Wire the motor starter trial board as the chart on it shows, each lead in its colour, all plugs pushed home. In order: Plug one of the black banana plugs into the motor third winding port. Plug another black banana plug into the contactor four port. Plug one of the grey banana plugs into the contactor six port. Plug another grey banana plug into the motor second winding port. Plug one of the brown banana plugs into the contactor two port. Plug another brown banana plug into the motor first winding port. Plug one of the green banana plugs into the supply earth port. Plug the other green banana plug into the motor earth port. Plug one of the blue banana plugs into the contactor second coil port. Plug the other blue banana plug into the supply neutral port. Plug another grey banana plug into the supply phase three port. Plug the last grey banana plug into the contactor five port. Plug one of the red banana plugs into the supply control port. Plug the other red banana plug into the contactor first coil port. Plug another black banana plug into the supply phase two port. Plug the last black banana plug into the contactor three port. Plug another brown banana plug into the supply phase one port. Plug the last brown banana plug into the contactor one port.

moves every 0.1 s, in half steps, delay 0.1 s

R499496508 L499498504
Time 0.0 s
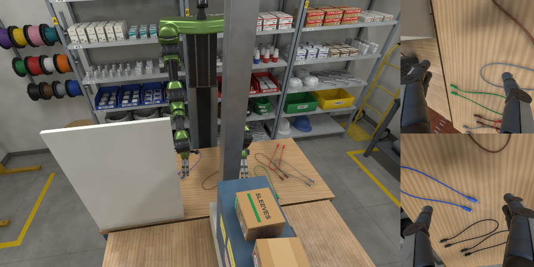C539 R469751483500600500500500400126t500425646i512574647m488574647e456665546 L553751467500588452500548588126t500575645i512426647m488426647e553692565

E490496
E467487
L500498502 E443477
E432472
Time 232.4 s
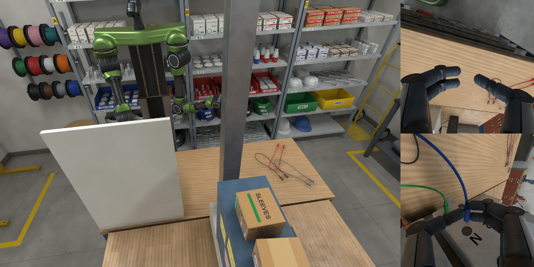C539 R441731438571570500569430518005t500488628i512510630m488510631e379689521 L541740556507597479595500531022t500520630i512481631m488481630e453719605

R502498478
R500500484
R500496484
hold
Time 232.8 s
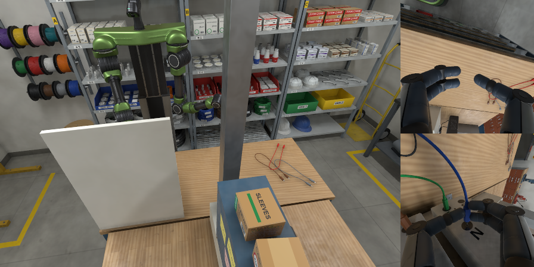C539 R442731434571570500569430519005t500488628i512510630m488510631e379685517 L542740556507597479595500531022t500520630i512481631m488481630e453719605

R498498496
Rt500507496i500494497
Rt500508495i500493496m500492495
Rt500509495i500492496m500491495
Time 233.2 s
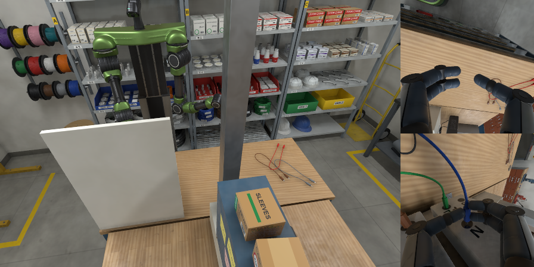C539 R442731434571570500569430519005t500488627i512510630m488510631e380684516 L541740557507597479595500531022t500520630i512481631m488481630e453719605

R498498500t500510495m500490495
R498498496t500513492i500489494m500487493
R500498490t500514491i500488493m500487492
R500496486m500486492
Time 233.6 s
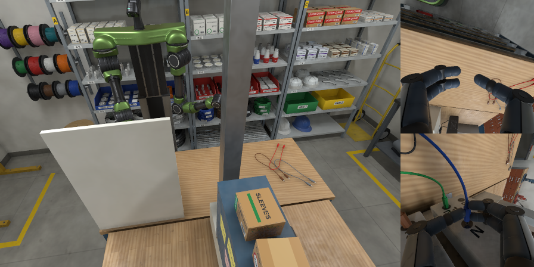C539 R442731433571570500569430519004t500489627i512510630m488510631e380684516 L541740557507597479595500531022t500520630i512481631m488481630e453719605

R500496482
R500498482
R500496480
R500496480
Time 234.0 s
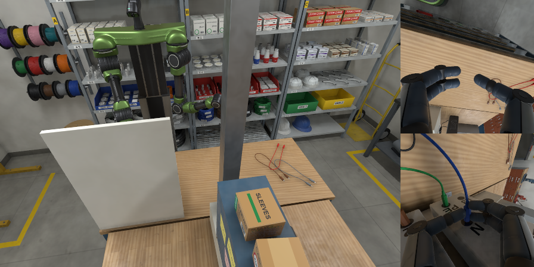C539 R442731432571570500569430518004t500489626i512510630m488510631e380681514 L541740557507597478595500531022t500520630i512481631m488481630e453719605

hold
R498498492
R498498500
R498498502
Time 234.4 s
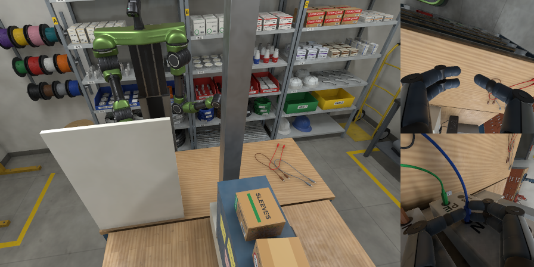C539 R442731431571570500569430519004t500490626i512510630m488510631e381679513 L541740557507597479595500531022t500520630i512481631m488481630e453720605

R498498502
hold
hold
hold
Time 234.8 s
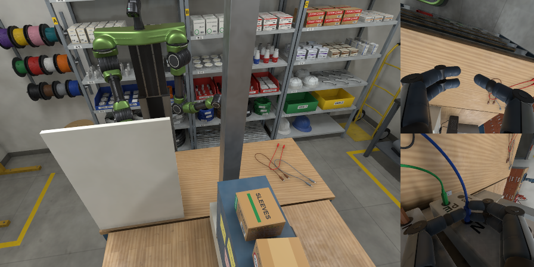C539 R442731431571570500569430519003t500489626i512510630m488510631e380680514 L542740556507597479595500531022t500520630i512481631m488481630e453719605

R498498502t500511493i500489494m500488493 L498482502
Rt500504498i500497497m500496496 L500462502500498500500
R498498504t500494502i500505500m500505499 L500434502
Rt500491503i500508501m500508500 L502416502
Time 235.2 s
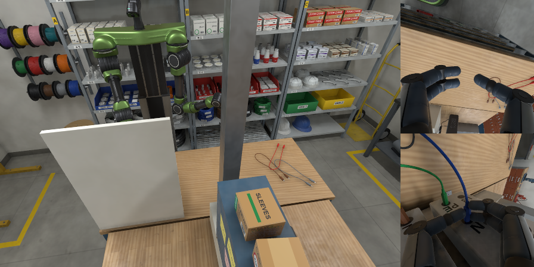C539 R442731431571570500569430519005t500489627i512511630m488511631e380681514 L542737556507597479595500531022t500520630i512481631m488481630e454720604

R496498506t500491503i500509500m500508500 L502416502
R496498508i500506500 L500432502
R494496516t500498500i500502500m500502500 L498458502
R491494524
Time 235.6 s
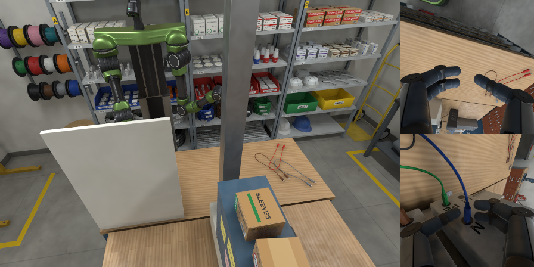C539 R442731432571570500569430518022t500480630i512519630m488519630e380681515 L542724556507597479595500532022t500520630i512481631m488481630e461720600

R487492538 L498492502
R483492552
R479490568
R474486579
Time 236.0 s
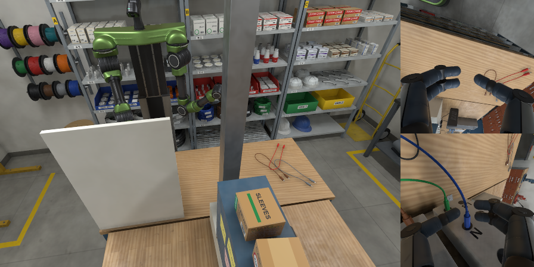C539 R440729438571570499569430518022t500480629i512519631m488519630e379688519 L542723556507597479595500532022t500520630i512481631m488481630e462720599

R468482587496494504500
R466478591490488512500
R464474591481474526500
R464470587471464541500
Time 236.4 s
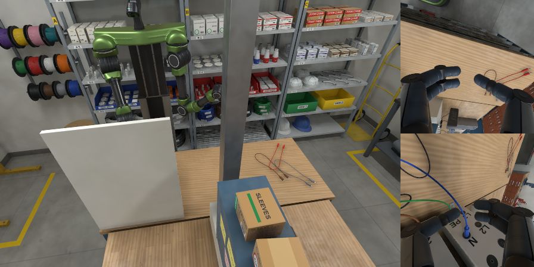C539 R435727452568573499571434523022t500480629i512519631m488519630e375699530 L542723557507597479595500532022t500520630i512481631m488481630e462720599

R464468583463456555500
R464466583459452563500
R464466581459454569500
R464466577461458567500
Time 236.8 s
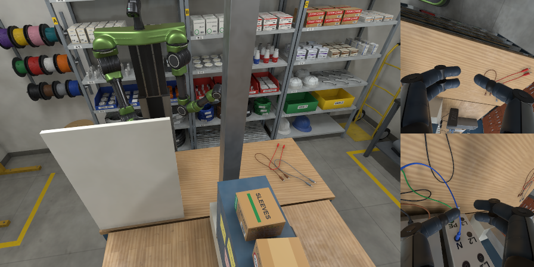C539 R429722466543590496577465553022t500480629i512519631m488519630e377705541 L542723556507597479595500532022t500520630i512481631m488481630e462720599

R469472565469468557500
R477480548479478542500
R485488528489488526500
R492494514494494514500
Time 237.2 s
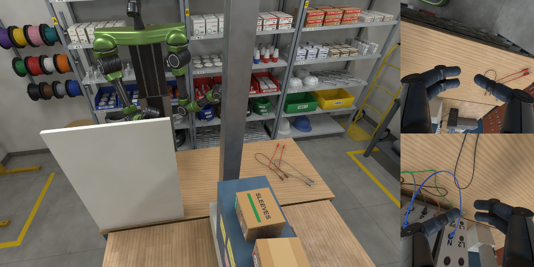C539 R424718475518597486573497569022t500480629i512519631m488519630e379709551 L542723557507597479595500532022t500520630i512481631m488481630e462720599

hold
hold
hold
hold
hold
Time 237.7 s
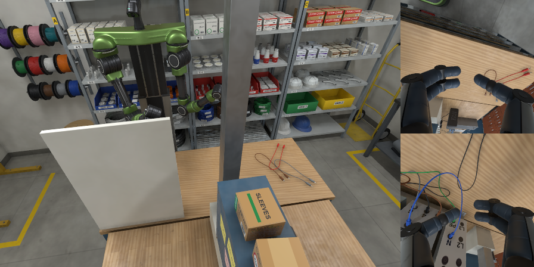C539 R423718477512598484571503570022t500480629i512519631m488519630e379709552 L542723556507597479595500532022t500520630i512481631m488481630e462720599

hold
B500502500
B500506500
B500510500
B500514500
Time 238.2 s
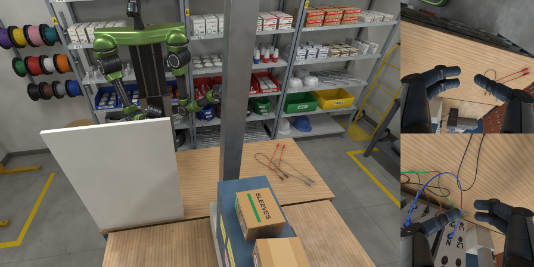C539 R423718477512598484571503570022t500480629i512519631m488519630e381709553 L543723557507597479595500532022t500520630i512481631m488481630e463720599

R502498502 B500518500
B500522500
B500526500
B500530500
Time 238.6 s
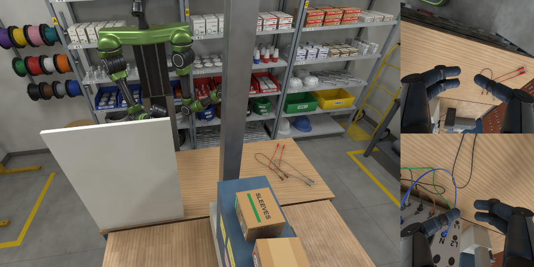C539 R431718478512598484571503570022t500480629i512519631m488519630e388709554 L550723558507597479595500532022t500520630i512481631m488481630e471720600

B500533500
B500536500
B500540500
B500544500
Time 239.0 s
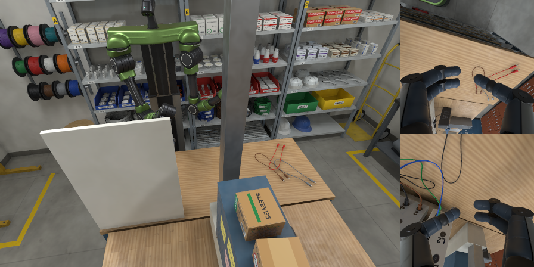C539 R445718480512598484571503570022t500480629i512519631m488519630e402709556 L564723560507597479595500532022t500520630i512481631m488481630e484720602

B500547500
B500549500
B500552500
B500554500
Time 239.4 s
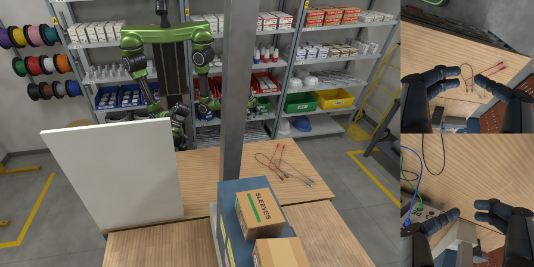C539 R465718483512598484571503570022t500480629i512519631m488519630e422709559 L584723563507597479595500532022t500520630i512481631m488481630e504720605

B500557500
B500559500
B500561500
B500562500
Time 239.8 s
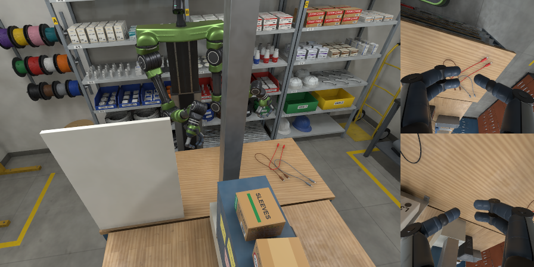C539 R486718486512598484571503570022t500480629i512519631m488519630e446709562 L605723566507597479595500532022t500520630i512481631m488481630e528720609

B500564500
B500565500
B500566500
B500567500
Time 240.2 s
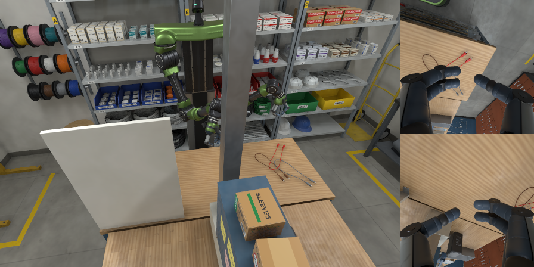C539 R516718490512598484571503570022t500480629i512519631m488519630e473709566 L636723570507597479595500532022t500520630i512481631m488481630e556720613

B500568500
B500568500
B500567500
B500567500
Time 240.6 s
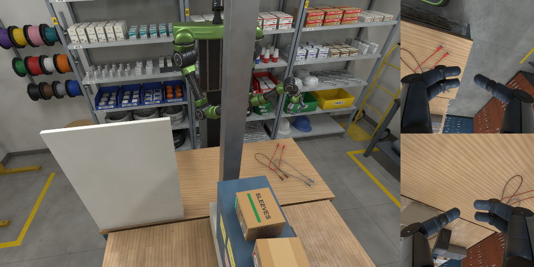C539 R545718495512598484571503570022t500480629i512519631m488519630e502709571 L665723575507597479595500532022t500520630i512481631m488481630e585720617

B500567500
B500566500
B500564500
B500563500
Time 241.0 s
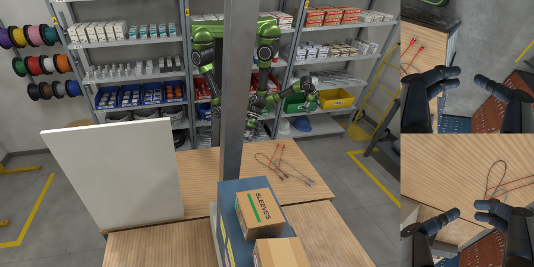C539 R574718499512598484571503570022t500480629i512519631m488519630e531709575 L693723579507597479595500532022t500520630i512481631m488481630e613720622

B500562500
B500560500
B500558500
B500556500
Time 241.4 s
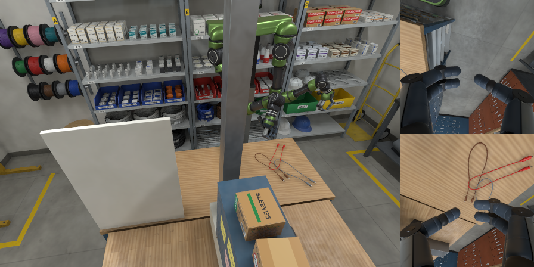C539 R601718503512598484571503570022t500480629i512519631m488519630e557709579 L720723583507597479595500532022t500520630i512481631m488481630e640720626

B500553500
B500551500
B500548500
B500545500
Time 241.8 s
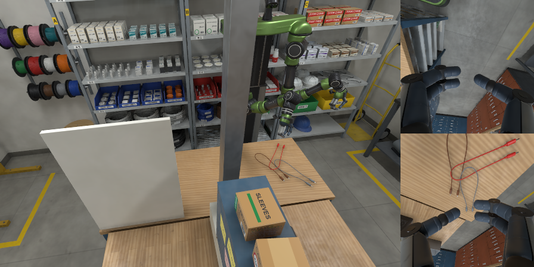C539 R624718506512598484571503570022t500480629i512519631m488519630e580709582 L743723586507597479595500532022t500520630i512481631m488481630e663720629

B500541501
B500538500
B500535500
B500532500
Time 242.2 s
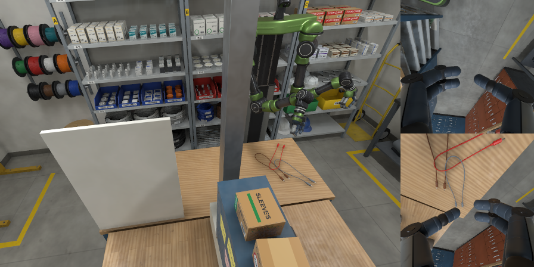C539 R642718509512598484571503571022t500480629i512519631m488519630e598709585 L761723589507597479595500532022t500520630i512481631m488481630e681720632

B500528500
B500524500
B500520500
B500516500
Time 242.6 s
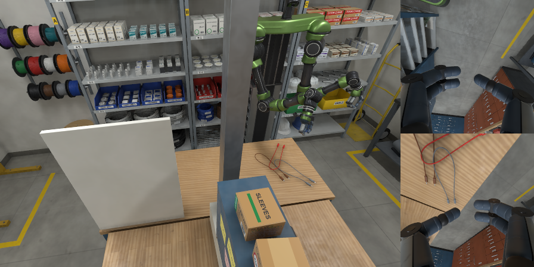C539 R654718511512598484571503571022t500480629i512519631m488519630e611709587 L774723591507597479595500532022t500520630i512481631m488481630e693720634

B500512500
B500508500
hold
hold
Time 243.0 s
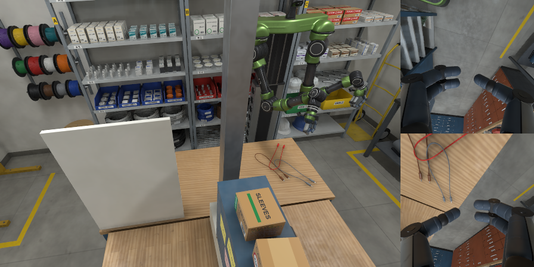C539 R660718512512598484571503571022t500480629i512519631m488519630e616709588 L779723592507597479595500532022t500520630i512481631m488481630e699720634

hold
R496500502 L496500502
R500510502e502512498 L500512502e502512498
R500528502e502530498 L500530502e502530498
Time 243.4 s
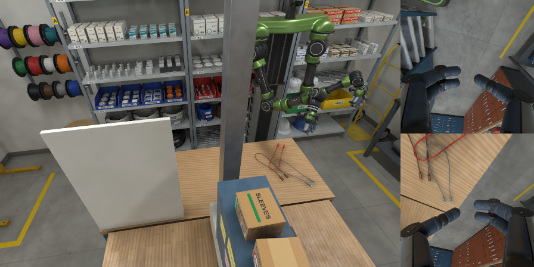C539 R659718512512598484571503570022t500480629i512519631m488519630e616709588 L779723592507597479595500532022t500520630i512481631m488481630e699720634

R500548502e500546500 L500548502e500546500
R498560502e498554502 L498560502e496552502
R496562502e496556502 L496560502e496554502
R496558502e498556502 L496558502e496554502
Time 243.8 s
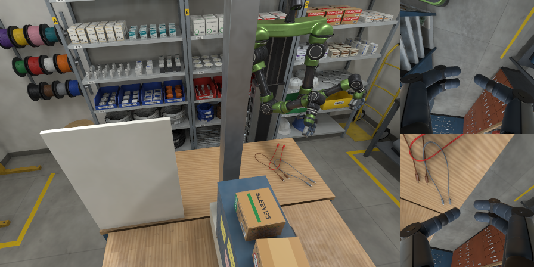C539 R660725512512598484571503571022t500480629i512519631m488519630e616715588 L779730592507597479595500532022t500520630i512481631m488481630e699726635

R496552502e500554500 L498550502e502554500
R498540502e504550494 L498538502e510552494
L498522502
hold
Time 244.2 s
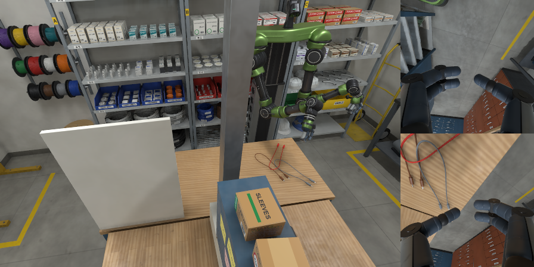C539 R660734512512598484571503571022t500480629i512519631m488519630e616725588 L779739592507597479595500532022t500520630i512481631m488481630e698735635

hold
hold
R498508488
R499518470500502502500
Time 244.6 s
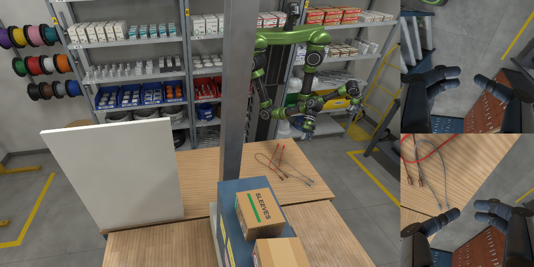C539 R660735512512598484571503571022t500480629i512519631m488519630e616727588 L779740592507597479595500532022t500520630i512481631m488481630e699737634

R503534442502504504500
R506548418504506504500
R506558402504508504500
R506562396504508502500
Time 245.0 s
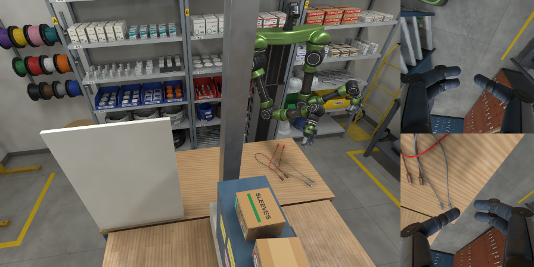C539 R660740504510598485572503569022t500480629i512519631m488519630e618724583 L779740592507597479595500532022t500520630i512481631m488481630e699737634

R504560398504508500500
R504556402504506500500
R504550410504506498500
R504546418504506498500 L498498502
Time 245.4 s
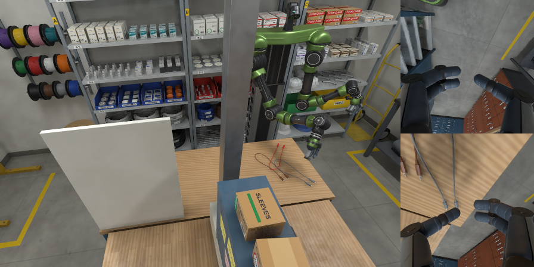C539 R662749488508599488575502566022t500480629i512519631m488519630e621717573 L779740592507597479595500532022t500520630i512481631m488481630e699737635

R504542426504506498500
R503538434502506498500
R501528448502506498500
R501520464
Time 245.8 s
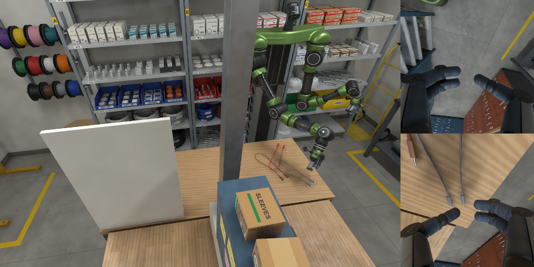C539 R663758473508599491577500563022t500480629i512519631m488519630e625707562 L779740592507597479595500532022t500520630i512481631m488481630e699737635

R500510480500502498500
hold
hold
hold
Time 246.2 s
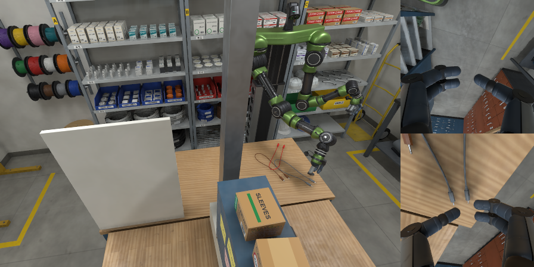C539 R663761468508599492578499562022t500480629i512519631m488519630e626702557 L779740592507597479595500532022t500520630i512481631m488481630e699737635

hold
R498512502
R496530504500498500500
R496552504500496500500
R496564504500496498500
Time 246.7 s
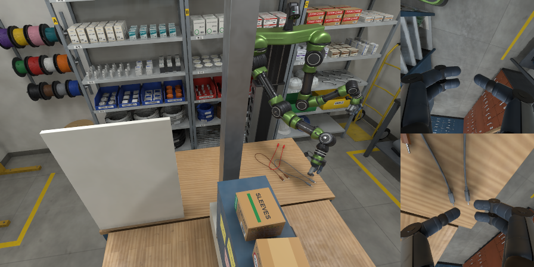C539 R663763468509599491578499562022t500480629i512519631m488519630e626701557 L779740592507597479595500532022t500520630i512481631m488481630e699737635

R496564504500496498500
R498556504
R498542504
R498532504
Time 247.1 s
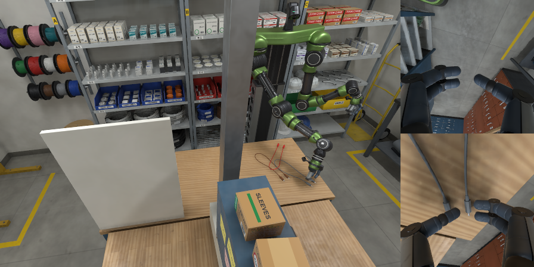C539 R663773468509599492577498564022t500480629i512519631m488519630e627700556 L779740592507597479595500532022t500520630i512481631m488481630e699737635

R498522502
R498514502
Rt500500501
hold
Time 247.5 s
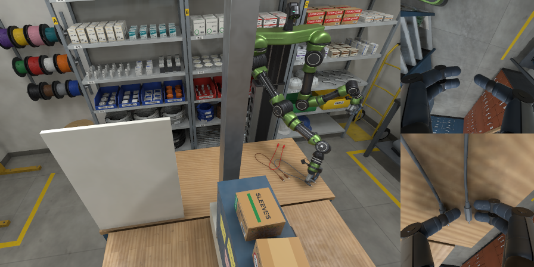C539 R663778468509599492577498564021t500480628i512519630m488519630e628698555 L779740592507597479595500532022t500520630i512481631m488481630e699737635

hold
hold
R496510504t500504501i500495500m500495500
R498512504
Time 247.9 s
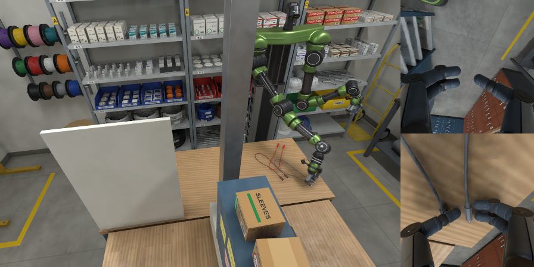C539 R663778468509599491577498564021t500481628i512519630m488519630e628697554 L779740592507597479595500532022t500520630i512481631m488481630e699737634

Rm500495500
Rt500503501i500496501m500495500
Rt500503502i500496501m500495500
Ri500496501m500495500
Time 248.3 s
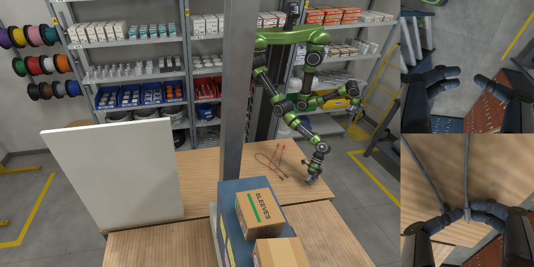C539 R663778468509599491577498564010t500486628i512513630m488513631e628696554 L779740592507597479595500532022t500520630i512481631m488481630e699737634

Rt500500501i500500501m500499499
Rt500504497i500497498m500496497
Rt500509494i500494496m500493495
Rt500510494i500493496m500492495
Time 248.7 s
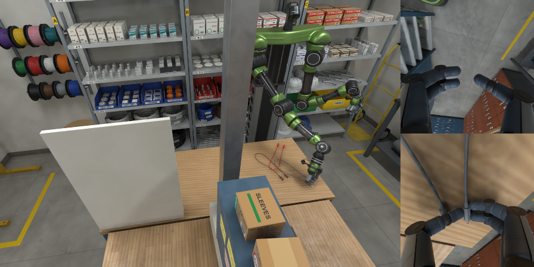C539 R663778468509599491577498564007t500487627i512512629m488511630e628696554 L779740592507597479595500532022t500520630i512481631m488481630e699737634

Ri500493498
Rt500508496
R494504506
R494502506
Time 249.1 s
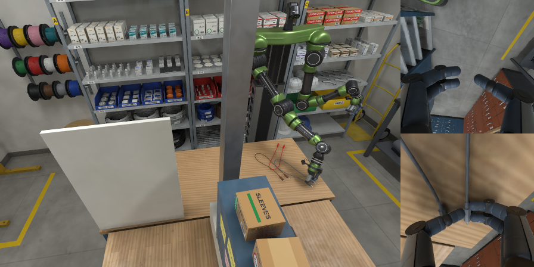C539 R663779468510599492577498564005t500488626i512511628m488511629e628696554 L779740592507597479595500532022t500520630i512481631m488481630e699737634

R494490506
R496476506
R496452504498500502500
R494426504496498502500t500505499i500495498m500495498
